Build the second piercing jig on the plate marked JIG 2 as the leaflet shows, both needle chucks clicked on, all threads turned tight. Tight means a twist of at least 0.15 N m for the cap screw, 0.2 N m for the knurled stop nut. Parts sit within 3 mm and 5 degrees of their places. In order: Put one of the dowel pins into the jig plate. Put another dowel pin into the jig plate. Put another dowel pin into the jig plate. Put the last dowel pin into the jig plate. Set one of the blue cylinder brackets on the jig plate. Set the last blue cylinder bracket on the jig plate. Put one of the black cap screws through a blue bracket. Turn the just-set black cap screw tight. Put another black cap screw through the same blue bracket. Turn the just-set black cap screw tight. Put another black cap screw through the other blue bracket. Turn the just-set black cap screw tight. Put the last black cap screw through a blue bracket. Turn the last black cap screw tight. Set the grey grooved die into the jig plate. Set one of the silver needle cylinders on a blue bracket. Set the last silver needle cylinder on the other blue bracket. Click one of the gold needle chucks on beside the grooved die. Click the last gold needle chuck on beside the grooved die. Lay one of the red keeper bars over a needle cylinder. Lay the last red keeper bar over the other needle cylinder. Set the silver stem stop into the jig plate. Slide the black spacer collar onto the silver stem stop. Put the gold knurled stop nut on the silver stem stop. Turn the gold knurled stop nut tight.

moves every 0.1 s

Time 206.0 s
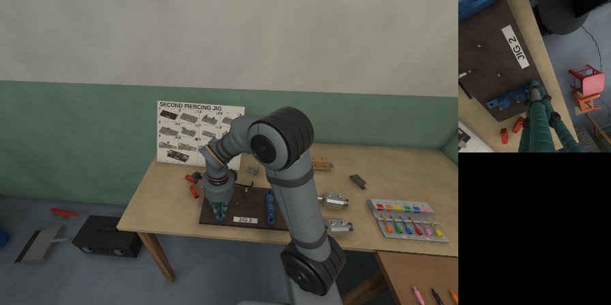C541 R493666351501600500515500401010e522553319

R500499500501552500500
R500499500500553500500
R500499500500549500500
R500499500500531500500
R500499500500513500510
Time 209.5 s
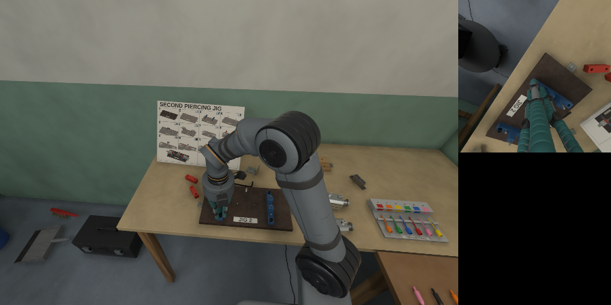C541 R492666352501600500402501519017e526556319

R500501500500466500500
R500501500500484500483
R501500500500493500500
R500500500500497500500
hold
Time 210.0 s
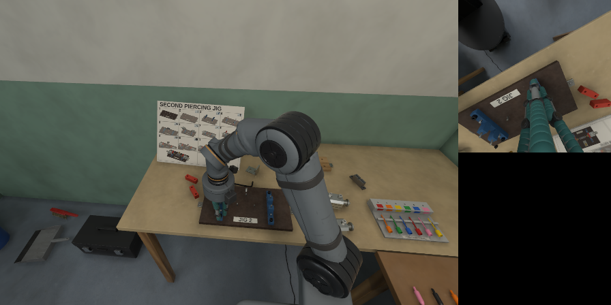C541 R492666352501600500401501484017e526556319

R500500500
hold
hold
hold
hold
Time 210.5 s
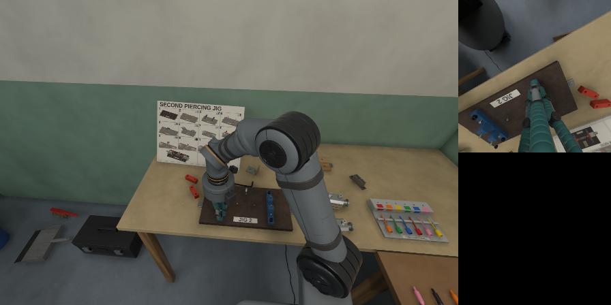C541 R492666352501600500401501484011e526556319

R500500500500522500500
R500500500500544500500
R500500500500552500500
R500499500500552500500
R500499500500552500500
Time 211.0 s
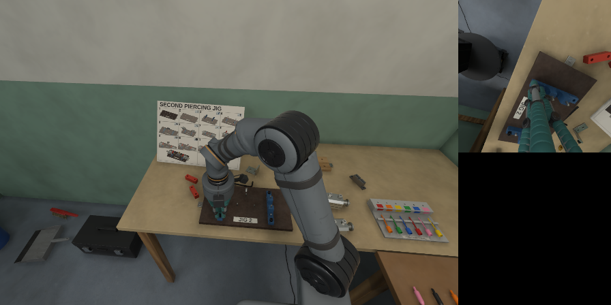C541 R492666352501600500411501545011e525556319

R500499500500552500500
R500499500500553500500
R500499500501553500500
R500499500501552500500e502500499
R500499500500552501500
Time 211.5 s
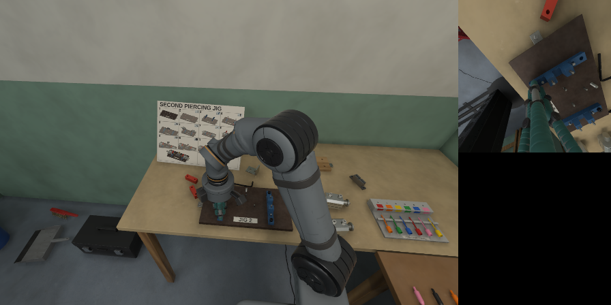C541 R493666352502600501489499599011e525555319

R500499500500553501500
R500499500500553501500
R500499500500552500500
R500499500500552500500
R500499500501553500500
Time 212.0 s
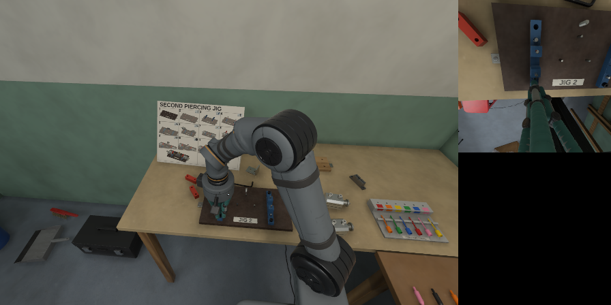C541 R492667351501600500578499563011e524555319

R500499500501553500500
R500499500500552501500
R500499500500552501500
R500499500501552500500
R500499500501553500500
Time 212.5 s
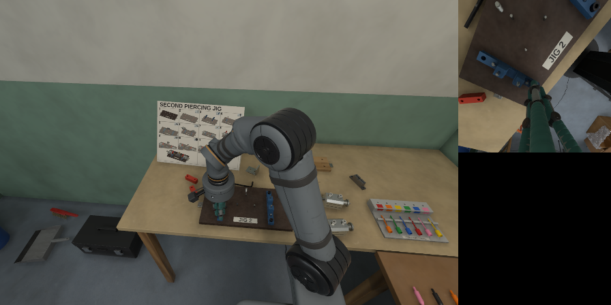C541 R492667351501600500591499459011e523554319

R500499500500553500500
R500499501500552500500
R500499500500552500500
R500499500501553500500
R500499500501553500500e500500499
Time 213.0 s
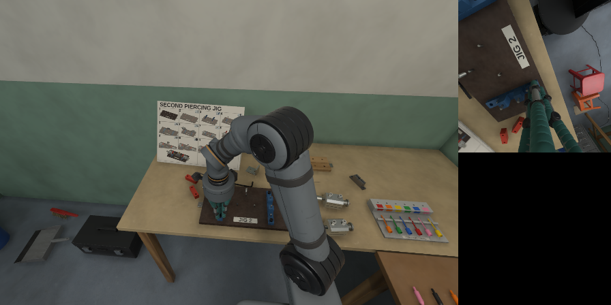C541 R492667351501600500515500401011e522553319

R500499500500552500500
R500499500500552500500
R500499500500549500500
R500499500500531500500
R500499500500513500510
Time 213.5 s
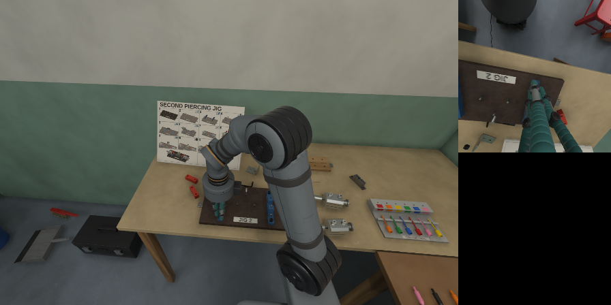C541 R492667351501600500435501424010e521553318

R500499500500504500506
R500499500500499500500
R500500500500480500500
R500500500500460500500
R501499500500451500500
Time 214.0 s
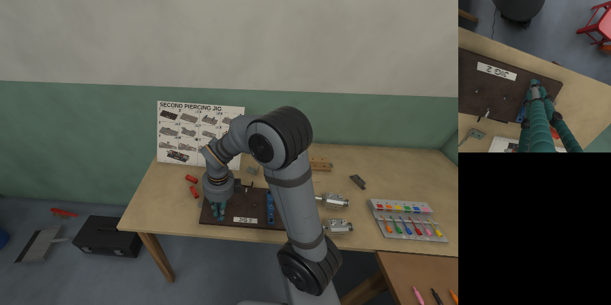C541 R492666352501600500449501414017e521553318

R500499499500449500500
R500500500500450500500
R500500500500450500500
R500500500500450500500
R500501500500450500500
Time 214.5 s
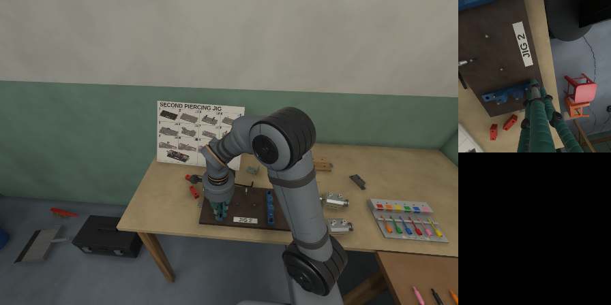C541 R492666351501600501549500413017e523554318

R500502500500450499500
R500502500500450499500
R500501500499450500500
R500501500499454500483
R500501500500471500500
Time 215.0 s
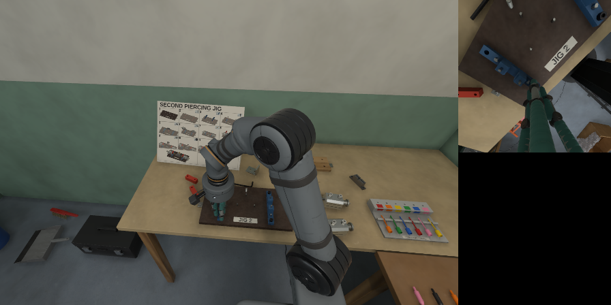C541 R492667351501600500599499487016e523555319

R500501500500488500500
hold
hold
R500500500500522500500
R500500500500543500500
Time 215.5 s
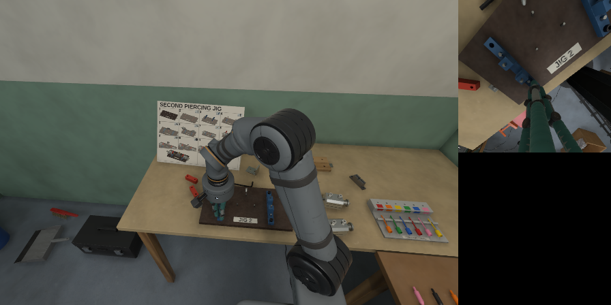C541 R492667352501600500600499494011e523555319

R500500500500550500500
R500500500501550500500
R500500500501551500500
R500500500501547501510
R500500500500530501506
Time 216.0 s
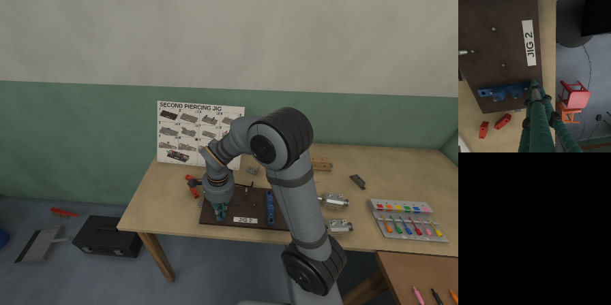C541 R492667351501600501546500411011e522554319

R500500500500509500500
R500500500500482499500
R500500500500459499500
R500500500500450500500
R500500500499449500500
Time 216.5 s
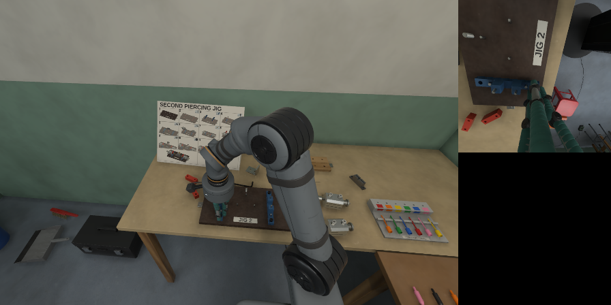C541 R492667351501600501577500436017e522554319

R500500500499449500500
R500500500500453500483
R500500500500470500500
R500500500500491500500
R500500500500518500500
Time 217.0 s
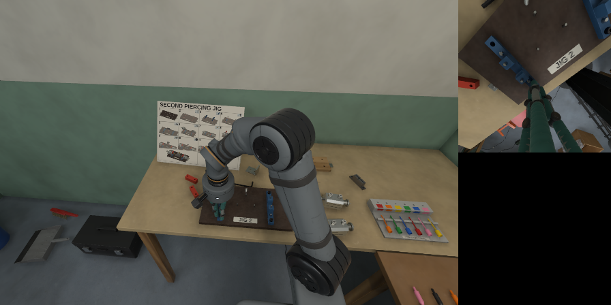C541 R492667351501600500600499496011e523555319

R500500500500541500500
R500500500500550500500e501501500
R500500500500551500500
R500499500501550501500
R500499500501547500510
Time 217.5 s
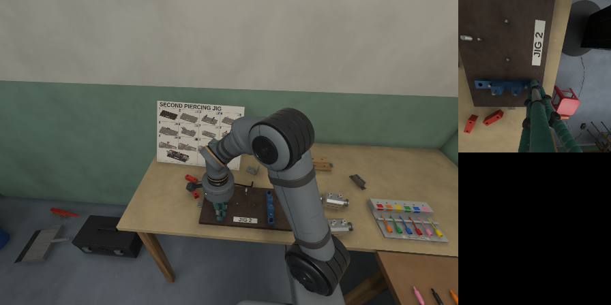C541 R492667351501600500561500421010e523554319

R500499500500531500507
R500500500500509500500
R500501500500481500500
R500501500500459500500
R500500500500451500500
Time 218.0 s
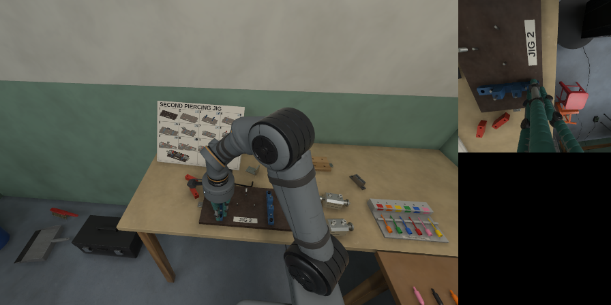C541 R492667351501600501564500423017e523554319

R500499500500450500500
R500500500500449499500
R500500500499452499483
R500500500499469500500
R500500500500492500500
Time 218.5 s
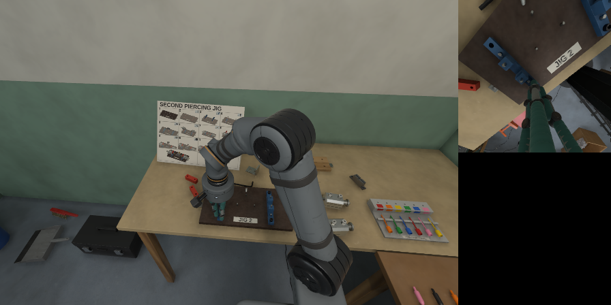C541 R492667351501600500600499496012e524555319

R500500500500519500500
R500500500500540500500
R500500500500549500500
R500500500501551501500
R500500500501551500500
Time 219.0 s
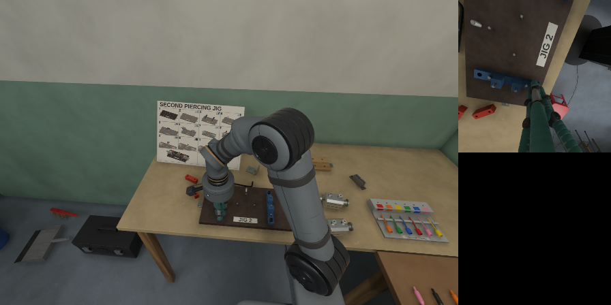C541 R492667351501600500575500434010e523554319

R500500500500548500510
R500500500500531500507
R500500500500508500500
R500500500500481500500
R500500501500460500500
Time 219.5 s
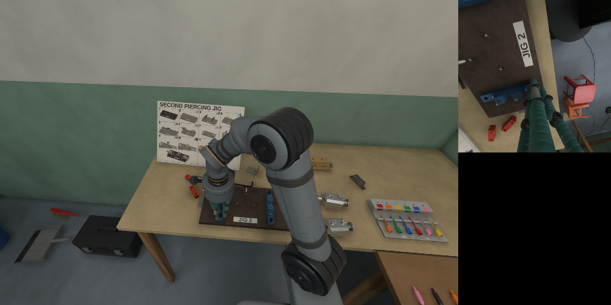C541 R492667352501600500548500412018e522554319

R500500500500450500500
R500500500500449500500
R500500500500449500500
R500500500500452499483
R500500500500470499500
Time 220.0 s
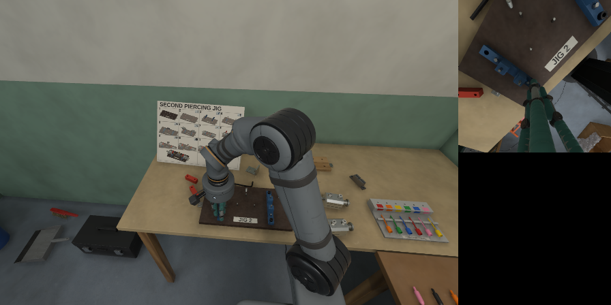C541 R492667351501600501599499487017e523555319

R500500500499492500500
R500500500500519501500
R500500500500540501500
R500500500500549500500
R500500500500551500500
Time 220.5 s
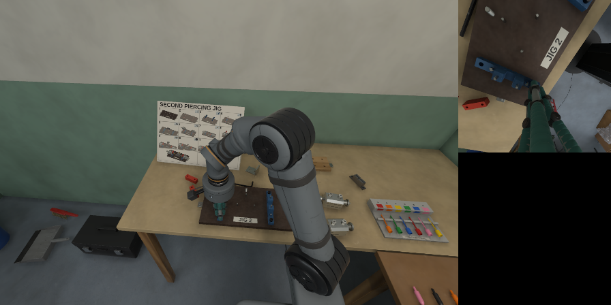C541 R492667351501600500586499450010e523554319

R500500500500551500500e501500500
R500500500501548500510
R500500500501530500507
R500500500500508500500
R500500500500482500500
